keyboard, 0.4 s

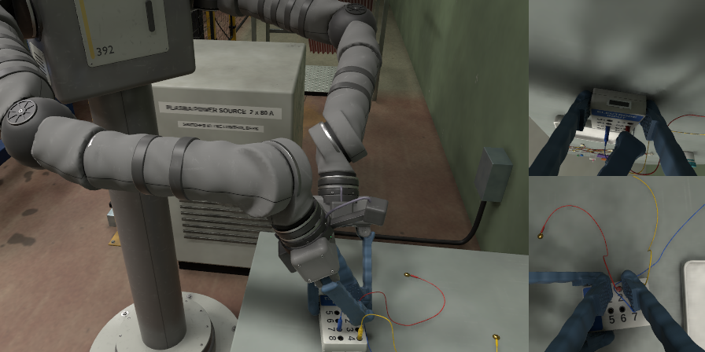R 128 500 450, 50 87 -1, -2 0 -100, 13. L 109 532 485, -2 76 -65, 100 0 -3, 59. Camera 553, 0 53 85, 100 1 0

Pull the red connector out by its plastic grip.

R> f3 L> x13
